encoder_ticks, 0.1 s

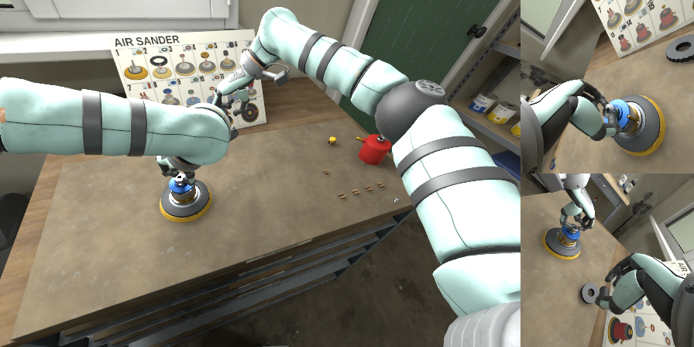R joints 98 51 -69 58 147 -87 -29, 648 -152 165, 0 1 -100, 18 98 1, 4, tips 14 27 90, 15 51 92, 5 36 62. L joints 120 26 -98 90 117 -112 169, 534 -4 97, 0 -1 -100, -72 -69 1, 9, tips 16 -24 91, 15 -55 91, 5 -37 54. Torso joints 165. Base. Head -21 36. Camera 195 -33 476, 60 -29 -74, -35 -93 8
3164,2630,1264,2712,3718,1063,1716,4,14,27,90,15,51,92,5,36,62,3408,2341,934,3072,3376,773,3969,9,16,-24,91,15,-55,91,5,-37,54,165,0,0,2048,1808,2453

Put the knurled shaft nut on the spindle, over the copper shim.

3165,2629,1264,2711,3718,1062,1717,4,14,27,90,15,51,92,5,36,63,3366,2393,981,3144,3257,817,3836,0,16,-34,87,16,-47,87,5,-37,54,165,0,0,2048,1808,2453
